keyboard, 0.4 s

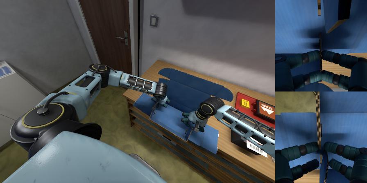R 323 565 213, 0 100 -1, -83 0 56, 6, tips 19 -10 109, 19 12 109, -19 22 109, -19 -11 109. L 166 557 383, 23 92 33, -82 0 58, 0, tips 19 6 109, 19 -7 109, -19 -5 103, -19 6 102. Base. Camera 1424, 0 76 65, 100 0 0

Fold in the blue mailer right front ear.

R> x6 thumb 0 4 0 index 0 -4 -1 middle 0 -2 0 ring 0 4 -1
